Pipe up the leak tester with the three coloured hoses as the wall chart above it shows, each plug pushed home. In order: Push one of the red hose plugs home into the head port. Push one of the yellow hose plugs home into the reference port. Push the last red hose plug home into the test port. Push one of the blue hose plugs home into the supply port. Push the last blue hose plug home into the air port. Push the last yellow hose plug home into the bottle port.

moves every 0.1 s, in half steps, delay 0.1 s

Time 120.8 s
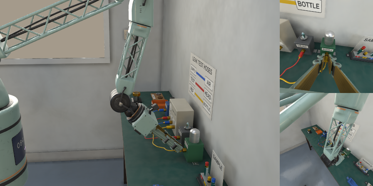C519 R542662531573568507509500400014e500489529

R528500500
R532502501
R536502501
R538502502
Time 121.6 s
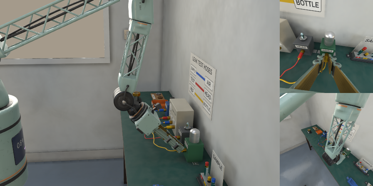C519 R544662531571570507510500400014e499486528

hold
hold
hold
hold
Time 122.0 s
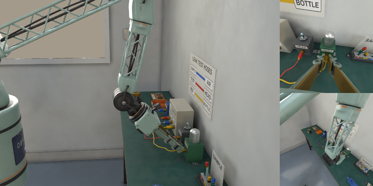C519 R544662531572569507510500400014e500487528

R500502500
R496502499
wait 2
R500500500
hold
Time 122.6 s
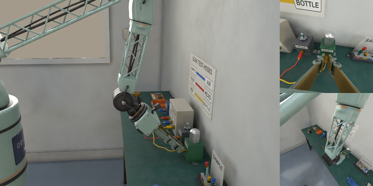C519 R544663531572569507510500400014e500487529

R500500500500500500500
hold
R500500500500500500522
hold
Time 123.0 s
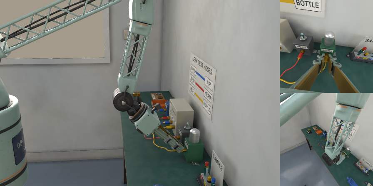C519 R544663531572569507510500400014e500487529

hold
hold
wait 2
R498500499
R496498500
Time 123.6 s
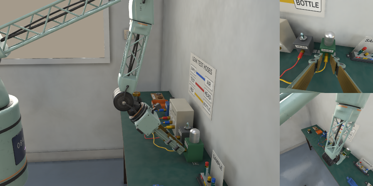C519 R544663531572569507510500400036e500487528

R489490500
R483474500
R474460501
R463448507
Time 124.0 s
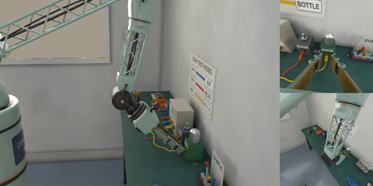C519 R542660531572569507510500400036e498485529

R454440521499500502540
R446436535499500502540
R444436547500500500540
R445438554498502499540
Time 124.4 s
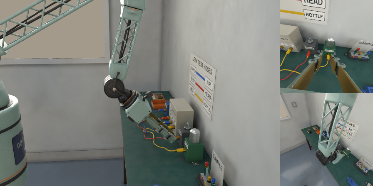C519 R532648535571570508510500401036e491472533

R446442557498502499540
R447448559500500500540
R451462554500500500540
R459476546500500500540
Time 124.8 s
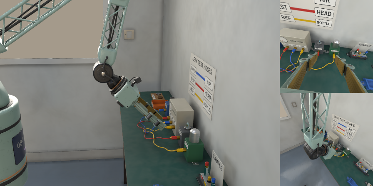C519 R521636546571570507509500400088e478461547

R469490537500500500540
R483498521500500500540
R491500512500500500540
R497500503499500502531
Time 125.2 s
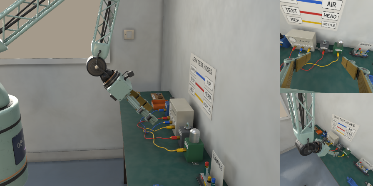C519 R514633553572569507509500400145e471457557

hold
R500500500500500500500
hold
hold
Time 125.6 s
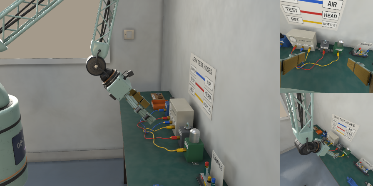C519 R513633554571570506509500400176e470457557

hold
hold
hold
hold
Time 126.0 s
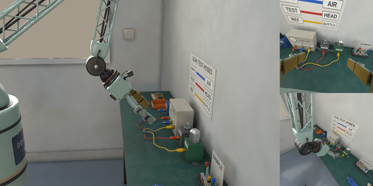C519 R513633554571570506509500400176e470457557

hold
hold
hold
hold
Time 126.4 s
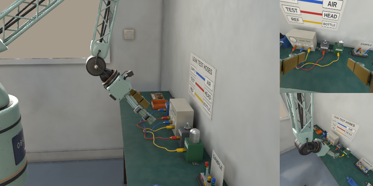C519 R513633554571570506509500400176e470457557

done
